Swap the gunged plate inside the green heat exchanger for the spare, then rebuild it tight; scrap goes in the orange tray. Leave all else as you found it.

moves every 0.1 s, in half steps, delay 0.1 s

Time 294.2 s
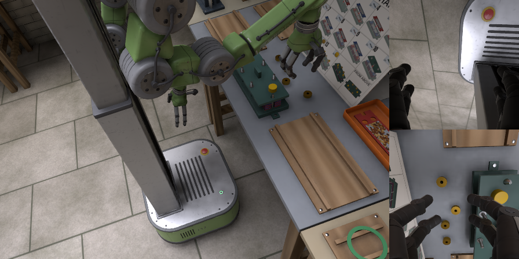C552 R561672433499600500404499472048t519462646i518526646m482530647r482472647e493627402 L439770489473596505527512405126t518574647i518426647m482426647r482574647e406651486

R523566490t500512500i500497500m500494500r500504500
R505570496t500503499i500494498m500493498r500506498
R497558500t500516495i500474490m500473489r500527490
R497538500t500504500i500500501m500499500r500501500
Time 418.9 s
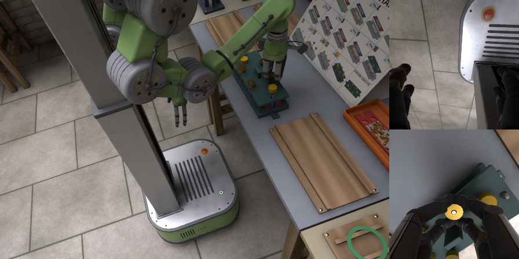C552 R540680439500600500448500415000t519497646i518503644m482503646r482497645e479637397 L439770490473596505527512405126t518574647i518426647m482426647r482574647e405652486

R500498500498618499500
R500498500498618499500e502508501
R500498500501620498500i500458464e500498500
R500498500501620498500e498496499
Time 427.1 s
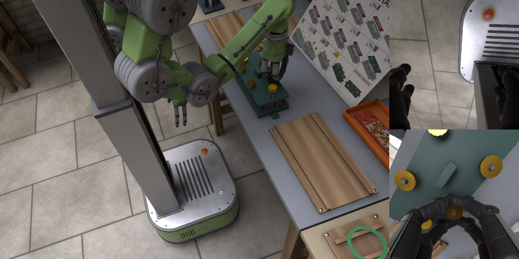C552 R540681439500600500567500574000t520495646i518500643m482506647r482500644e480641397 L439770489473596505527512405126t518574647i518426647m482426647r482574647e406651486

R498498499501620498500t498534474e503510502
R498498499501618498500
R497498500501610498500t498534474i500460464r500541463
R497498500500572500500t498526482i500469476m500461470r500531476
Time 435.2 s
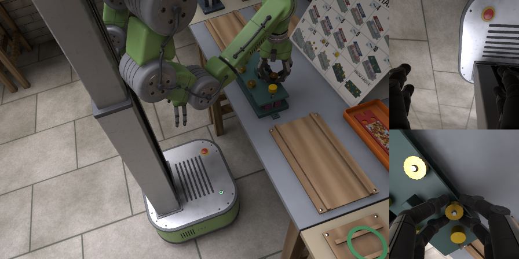C552 R540681439500600500594500467014t518485646i518515647m482515647r482485647e481644398 L439770489473596505527512405126t518574647i518426647m482426647r482574647e405652486

R500492500500452500500
R500486500500404500500
R498488499500384500500e492468494 Le500500500
R498494499500382500500e491466493 Le499500502
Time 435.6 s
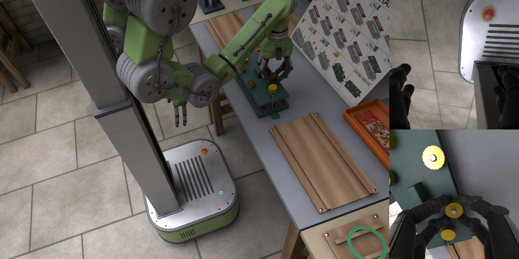C552 R540679439500600500598500520013t518485646i518514647m482515647r482486647e480640397 L439770489473596505527512405126t518574647i518426647m482426647r482574647e405652486

R500498500500380500500
R500500500500382500500
R500500500500382500500
R498500499500382500500e494474495 Le500500500
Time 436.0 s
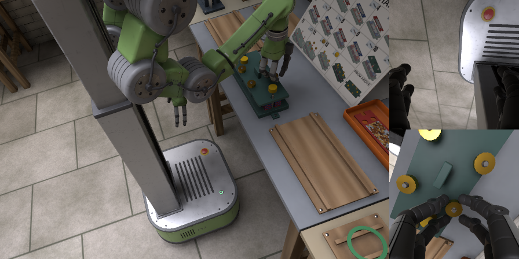C552 R540679439500600500558500582013t518485646i518514647m482515647r482486647e479636397 L439770489473596505527512405126t518574647i518426647m482426647r482574647e405652486

R498500499500382500500
R498500499500382500500
R500500500500382500500
R500500500500382500500e500496500
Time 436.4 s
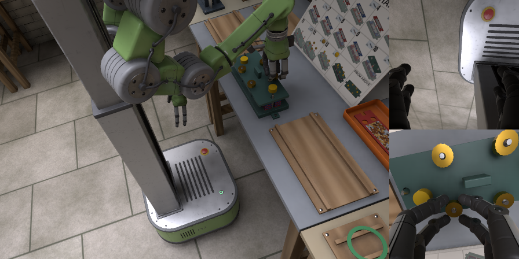C552 R540679439500600500476500597013t518485646i518514647m482515647r482486647e478631396 L439770489473596505527512405126t518574647i518426647m482426647r482574647e405652486

R500498500500382500500e502504501
R500498500500380500500e502502501
R497502498497380500500e500502500
R498500499498380499500i500501500e500502500
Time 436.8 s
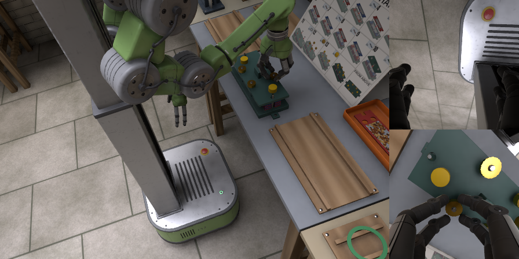C552 R540679439500600500411500545012t518485646i518514647m482515647r482486647e478631396 L439770490473596505527512405126t518574647i518426647m482426647r482574647e405652486

R498500499500382500500e500500500
R500498500500382500500e500500500
R500500500500382500500e500504500
R498502499500380500500
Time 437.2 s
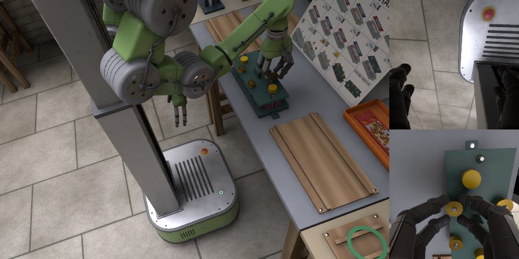C552 R540679439500600500407500462013t518485646i518514647m482512646r482486647e478631396 L439770489473596505527512405126t518574647i518426647m482426647r482574647e405652486

R498500499500380500500e500500500 Le500498500
R498498499500380500500e502502501
R498502499500382500500
R501506498500382500500t500502500i500497500m500498500r500503500e500502500 Le500498500
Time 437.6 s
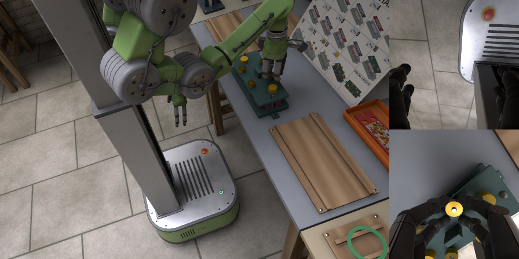C552 R540679439500600500469500405013t518485646i518514647m482514646r482486647e478631396 L439770489473596505527512405126t518574647i518426647m482426647r482574647e405652486

R500508500500382500500t500505500i500495500m500495500r500505500
R500508500500388500500i500495500r500505500e500508500 Le500498500
R498504499500428500500t500505500i500494500m500495500r500506500e500506500
R501502498500480500500t500505500i500494500m500495500r500506500
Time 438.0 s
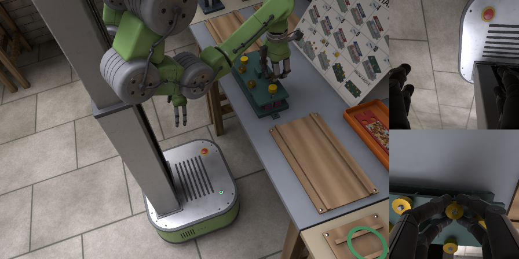C552 R540681439500600500547500412004t518490646i518510647m482510647r482490647e478631396 L439770489473596505527512405126t518574647i518426647m482426647r482574647e405652486

R500500500500544500500t500505500i500494500m500495500
R498500499500592500500t500501500i500497499m500498500r500503499
R498500499500614500500t500515492i500477487m500478488r500523487
R500500500500620500500t500528482i500460471m500460472r500539471
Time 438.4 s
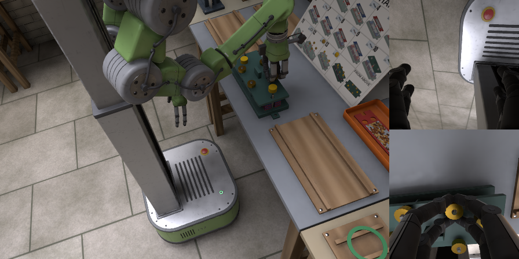C552 R540681439500600500500500400000t519493647i518505647m482507647r482495647e478635396 L439770489473596505527512405126t518574647i518426647m482426647r482574647e405652486

R500500500500620500500t500536473i500453457m500452457r500547457
R498498499501620498500t499533475i500457460m500454459r500543460
R500498500501618498500r500543461
R500498500500620500500i500457461
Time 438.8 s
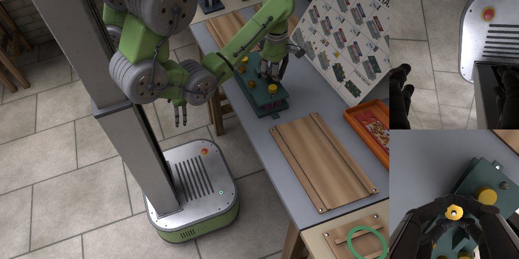C552 R540681439500600500424501435000t519495646i518502645m482505646r482499644e479639397 L439770489473596505527512405126t518574647i518426647m482426647r482574647e405652486

R500498500500618500500e505508504
R500498500500618500500e502500501
R500498500500620500500e502498501
R500498500500620500500e502500501
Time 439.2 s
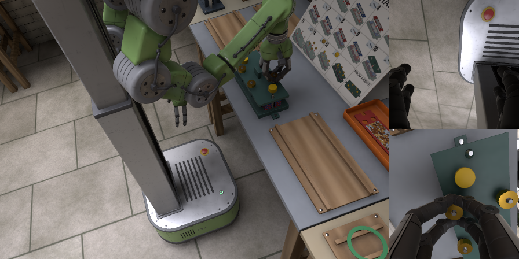C552 R540681439500600500400500504000t520496645i518501645m482506646r482499644e479641397 L439770489473596505527512405126t518574647i518426647m482426647r482574647e405652486

R498498499500620500500e500500500
R498498499500620500500e500498500
R498498499500618500500e500498500
R498498499500618500500e500500500
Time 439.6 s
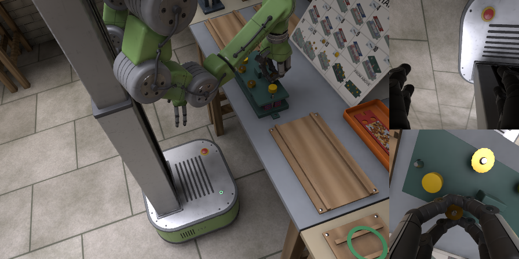C552 R540681439500600500439500579000t520495646i518502645m482506647r482500644e479641397 L439770489473596505527512405126t518574647i518426647m482426647r482574647e405652486

R498498499501620498500e500500500
R497498500501620498500e500498500
R498498499500620500500m500452457
R498498499500618500500r500541462e503502502
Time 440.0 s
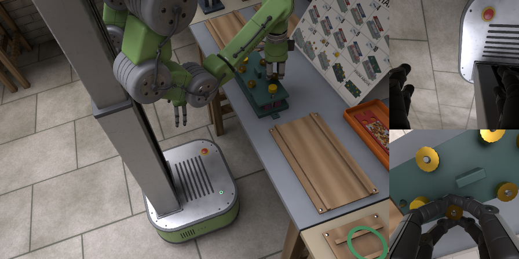C552 R540681439500600500520500598000t520495646i518501644m482506647r482501644e479641397 L439770489473596505527512405126t518574647i518426647m482426647r482574647e405652486

R497498500501618498500e502500501
R498498499501618498500e500498500
R498498499503620500500e502498501
R497498500502620501500m500451456r500540463
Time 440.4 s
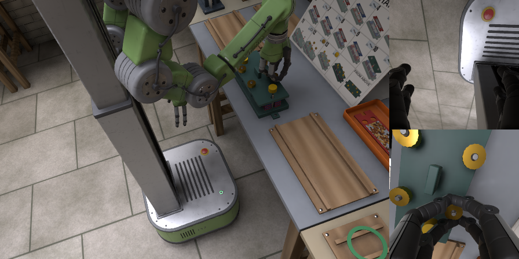C552 R541681439501600500592499540000t520494646i518501644m482509648r482502643e480641397 L439770489473596505527512405126t518574647i518426647m482426647r482574647e405651486

R496500499500620500500t499535474m500450455
R492502497500614500500i500458462m500448455r500537464
R490504497500574503500t499527483i500468475m500457469r500526478
R492504501t499508495i500491494m500481489r500503496
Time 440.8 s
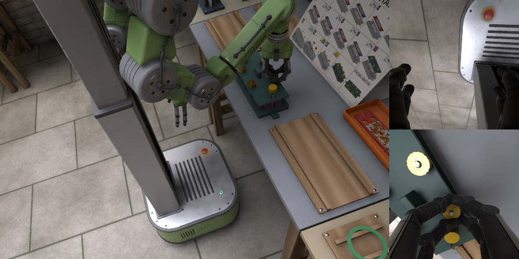C552 R541681439501600500596499472000t520494646i518502645m482511649r482504643e480644398 L439770489473596505527512405126t518574647i518426647m482426647r482574647e406651486

Rt499494500i500510501m500500497r500484503
R493502502500500500500t499492500i500512502m500503498r500482504
R493502502
Rt499496501i500508502r500482506
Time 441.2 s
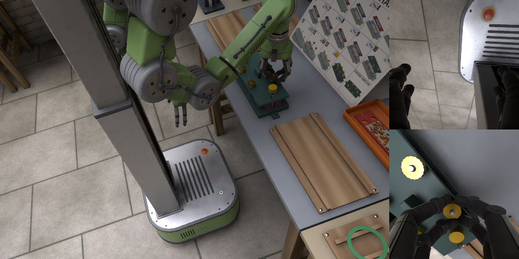C552 R540681439500600500594500466010t519487646i518512646m482513646r482492644e480645398 L439770489473596505527512405126t518574647i518426647m482426647r482574647e406651486

Ri500503500r500488503
Ri500501500r500496501
Rr500500501
R500500497r500502500
Ri500499500
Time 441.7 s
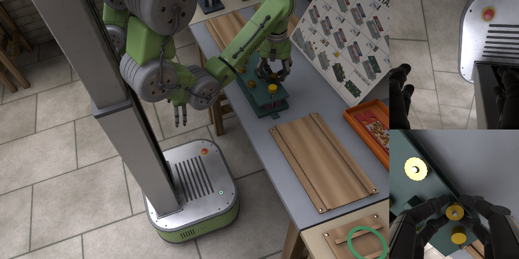C552 R540681439500600500594500467014t518485647i518515646m482514646r482483647e481645398 L439770490473596505527512405126t518574647i518426647m482426647r482574647e405651486

Rr500502499
R500498500t500497499i500502500m500503500r500499499
R500488500t500491500i500509500m500509500r500492500
R500478500500494500500t500490500i500510500m500510500r500490500
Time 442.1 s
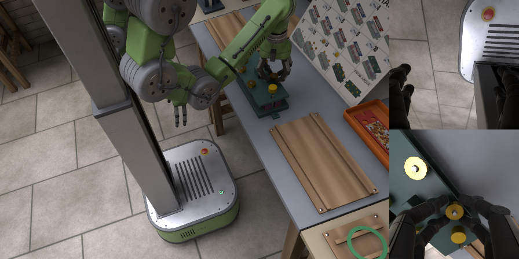C552 R540681439500600500594500467016t518484646i518516646m482516646r482484646e480645398 L439770489473596505527512405126t518574647i518426647m482426647r482574647e405651486

R500480500500478500500
R500488500500460500500m500504500e498476499 Le500502500
R502494501500434500500
R503498502500412500500
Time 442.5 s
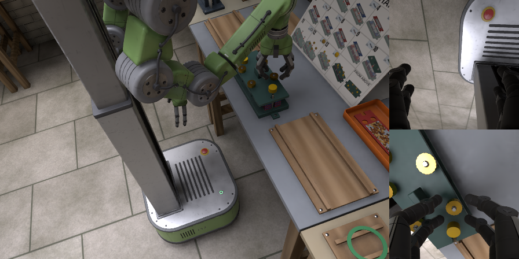C552 R540677439500600500599500487034t518475647i518524646m482524646r482475646e481641398 L439770489473596505527512405126t518574647i518426647m482426647r482574647e405652486

R504498505500400500500
R502498504499398502500
R502500504499396502500
R505500504500396500500
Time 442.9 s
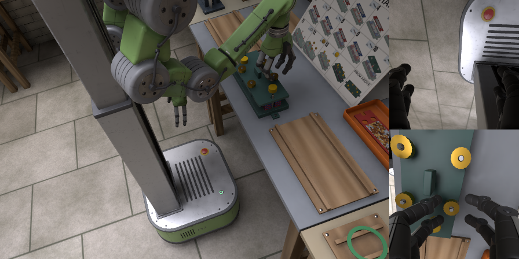C552 R541677440500600500583500555034t518475647i518525646m482525646r482475646e481637398 L439770489473596505527512405126t518574647i518426647m482426647r482574647e405652486

R503500502500396500500
R503498502500396500500
R502498504500396500500e498476499 Le500500500
R504500505500396500500
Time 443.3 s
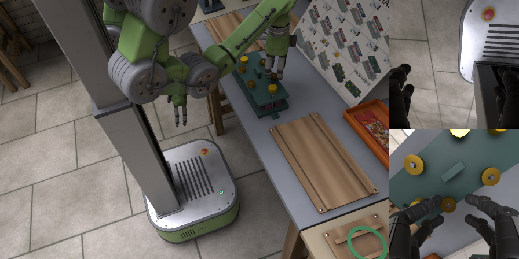C552 R542677441500600500523500597034t518475647i518525646m482525646r482475646e481633398 L439770489473596505527512405126t518574647i518426647m482426647r482574647e405652486

R504500505500396500500
R503500502500398500500e503498502
R503500502500404500500
R503500502500416500500
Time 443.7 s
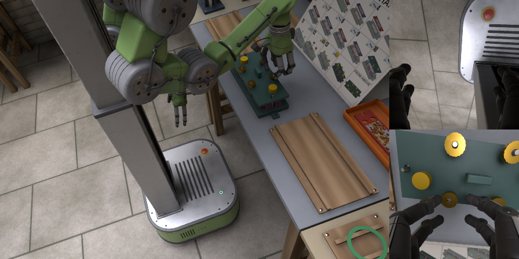C552 R543677442500600500451500587034t518475647i518525646m482525646r482475646e481630398 L439770489473596505527512405126t518574647i518426647m482426647r482574647e405652486

R502504501500440500500
R500512500500464500500
R500518500500482500500
R500520500t500503500i500498500m500497500r500502500
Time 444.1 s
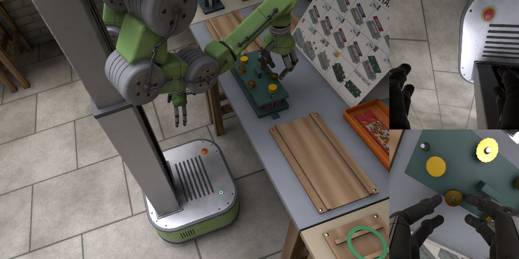C552 R543680443500600500421500561034t518475647i518525646m482525646r482475646e481630398 L439770489473596505527512405126t518574647i518426647m482426647r482574647e405652486

R500514500t500505500i500496500m500495500r500505500
Rt500505500i500496500
Rt500505500i500496500m500495500r500505500
Rt500505500i500496500m500496500r500505500
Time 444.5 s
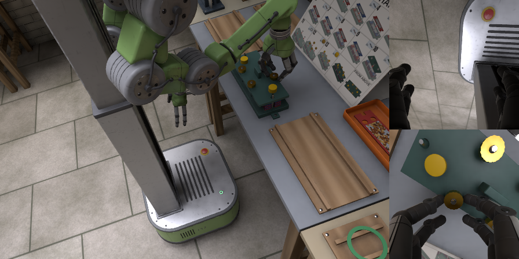C552 R543681443500600500421500561026t518479647i518521646m482520646r482479646e481631399 L439770489473596505527512405126t518574647i518426647m482426647r482574647e405652486

Rt500500499i500496500
Rt500510496i500486495m500487495r500513495
Rt500520491i500473488m500474488r500525488
Rt500526487i500466482m500469482r500530482
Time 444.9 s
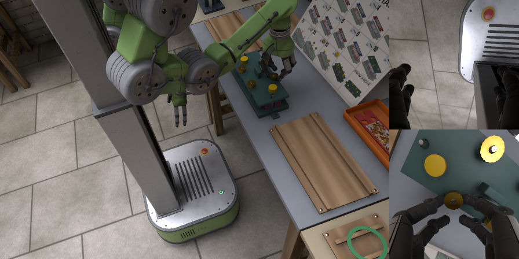C552 R543681443500600500421500561021t518481646i518518646m482507642r482493642e481631398 L439770489473596505527512405126t518574647i518426647m482426647r482574647e405652486

Rt500523490i500470485m500482490r500518490
hold
Rt500521491i500472487m500485493r500515493
hold
R498500499500506500500r500514493
R504500495500534500500t501520492i500473488m500486493
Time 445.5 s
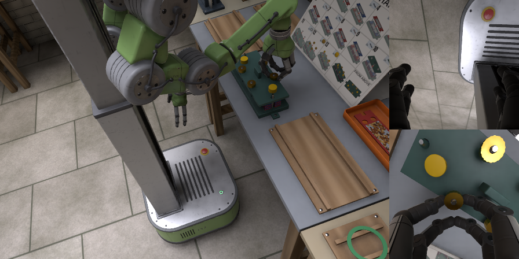C552 R543681443500600500420500561020t518482646i518518646m482505642r482494642e481631398 L439770489473596505527512405126t518574647i518426647m482426647r482574647e405652486

R506500492500566500500t501517494i500478491m500490495r500510496
R506500489501582498500
R504500488501586498500m500491496r500509496
R503500487500586500500t500516494i500479492m500492496r500508496
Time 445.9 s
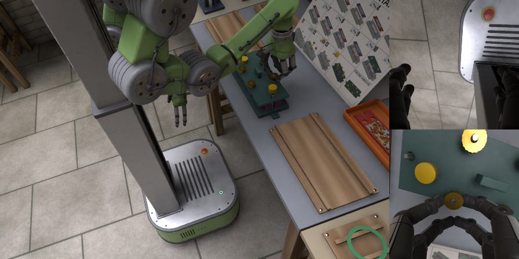C552 R544681441500600500449500586021t518482646i518518646m482505642r482494642e482633398 L439770489473596505527512405126t518574647i518426647m482426647r482574647e405652486

R501500486500586500500t500513495i500484494m500496498r500504498
R500500487500584500500t500511496i500486495m500498499r500502499
R497500488500584500500t501510497i500487496m500499500r500501500
R494500488500586500500t501511496i500485495m500497499r500503499
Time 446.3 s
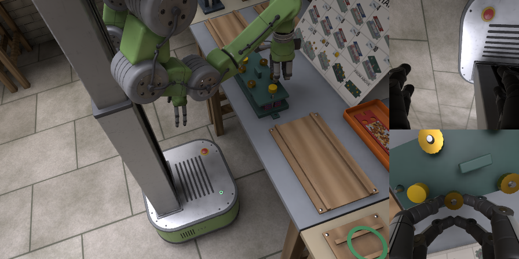C552 R545681438500600500516500599021t518481646i518519646m482506643r482493643e481637398 L439770489473596505527512405126t518574647i518426647m482426647r482574647e405652486

R494500488500580500500
R495500494500552500500
hold
Ri499486495m500498499r500502499
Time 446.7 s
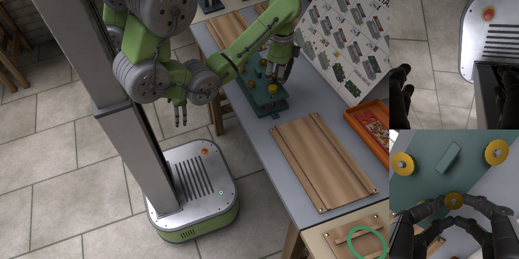C552 R544681436500600500557500582022t518481647i518519646m482506643r482493643e481639397 L439770489473596505527512405126t518574647i518426647m482426647r482574647e405652486

hold
Rt501508497i499490496m500499499r500501499
Rt500503499i500496499m500499500r500501500
Rt500499500i500501500m500501500r500499500
Rt500499500i500501500m500501500r500499500
Rt500498500i500502500m500502500r500498500
Rt500498500i500502500m500503500r500497500
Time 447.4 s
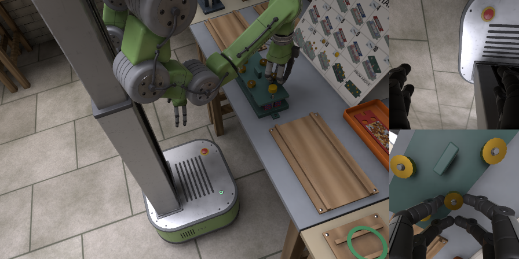C552 R544681436500600500558500581025t518480647i518521646m482507643r482492643e481639397 L439770489473596505527512405126t518574647i518426647m482426647r482574647e405652486

Rt500495500i500505500m500508501r500492501
Rt501495500i500503500m500512502r500489502
Rt501495500i500501500m500511503r500489503
Rm500508502r500492502
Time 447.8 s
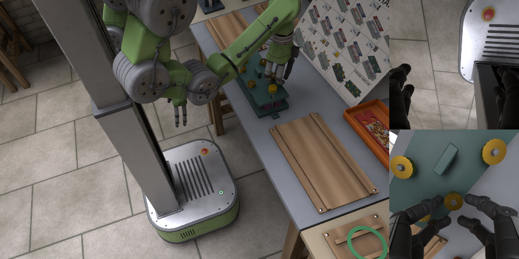C552 R544681437500600500558500581033t518475647i518524647m482514644r482485644e481639397 L439770489473596505527512405126t518574647i518426647m482426647r482574647e405652486

R500500500500494500500m500505502r500495502
R504500505500458500500t500501500m500503501r500497501
R504500511500418500500
R503500515500398500500t500502500e503480502
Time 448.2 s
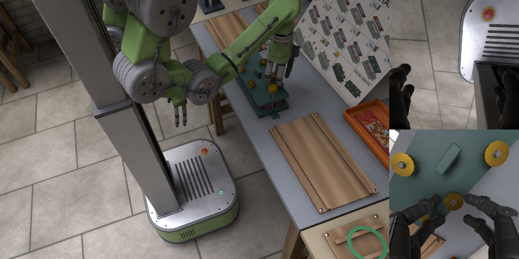C552 R544681437500600500541500591035t519473647i518524647m482523647r482477647e482638398 L439770489473596505527512405126t518574647i518426647m482426647r482574647e405652486

R498500516500394500500t500503499i500493498m500495499r500505499e500476503 Le507496501
R489502517500392503500t500508498i500483496m500489497r500512497
R476502514499392504500t500501500i500495499m500502500r500499500
R464502510499390504500i500495499m500505501
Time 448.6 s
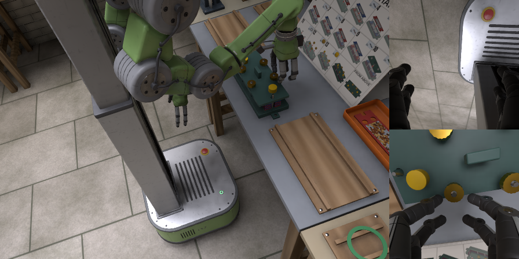C552 R548681440502600500477501597035t519477646i518528648m482519646r482481646e483635399 L440770490472596505527512405126t518574647i518426647m482426647r482574647e406651486

R455504503498394506500t500500501i500494498m500500501r500499501
R477500500499430502500t500504501i500496501r500503501
R497502500500472503500
Rt500499499i500496500r500503500
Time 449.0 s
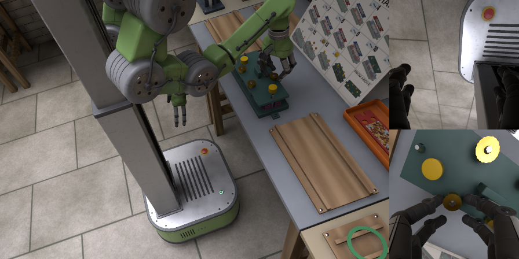C552 R542681442501600500422501563027t519478647i518520646m482519646r482481646e481632398 L438770489473596505527512405126t518574647i518426647m482426647r482574647e405651487

Rt500507497i500492497m500492497r500509497
Rt500516494i500480491m500480492r500520491
Rt500524490i500468483m500470484r500530483
Rt500526487i500463479m500472483r500527483
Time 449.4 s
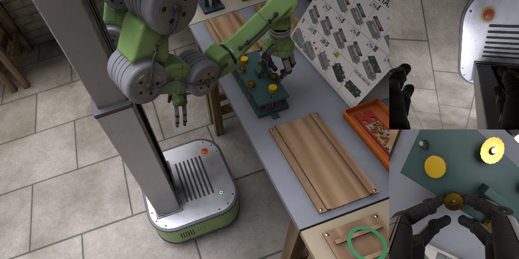C552 R543681442499600500421500561022t519480646i518518646m482510643r482491644e481632398 L439770489473596505527512405126t518574647i518426647m482426647r482574647e406651486

R503498502501506498500t500527487i500464480m500477486r500523486
R507498501501536498500t499525489i500466482m500479488r500521488
R511498496501566498500t499524490i500467483m500480489r500520489
R511498493500584500500t499520492i500471487m500484492r500517492
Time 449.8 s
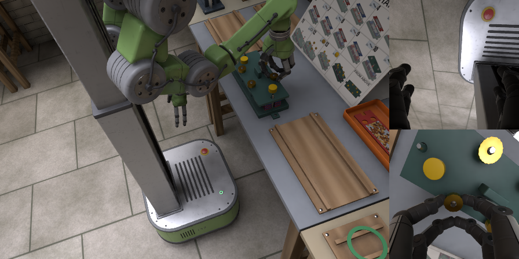C552 R543682442500600500426500568019t519482645i518517645m482505641r482495641e481632398 L439770489473596505527512405126t518574647i518426647m482426647r482574647e406651486

R512498491500586500500t500516493i500476489m500488494r500512494e504510501
R512498491498588499500t500514495i500479492m500491496r500509496e503508500
R509498489500588497500t501513495i500480492m500492496r500508496e501508498
R507498488500588497500i500481493m500492497r500508497
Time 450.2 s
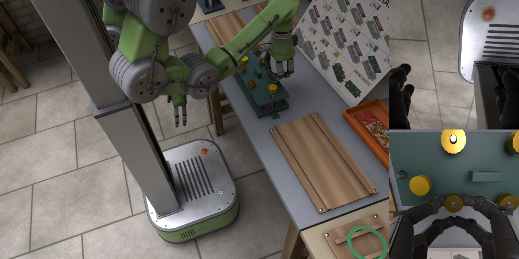C552 R544681440500600500484500599020t518482646i518517646m482505642r482494642e481635398 L439770489473596505527512405126t518574647i518426647m482426647r482574647e405652486

R505500486501588498500t500513495i500482493m500493497r500507497
R503500487501588498500t500510497i500486495m500497499r500503499
R501500486500584500500t500509497
R503500490500556500500
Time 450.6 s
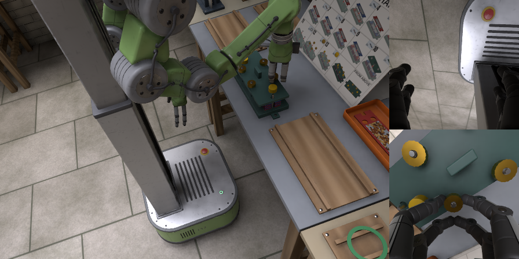C552 R544681438500600500537500593020t518482646i518518646m482506643r482494643e481638397 L438770490473596505527512405126t518574647i518426647m482426647r482574647e405652486

Rt500507497i500488496m500499499r500501499
hold
Rt500509497i500487496m500498499r500502499
R504500495498502499500t500508497i500489496r500503499
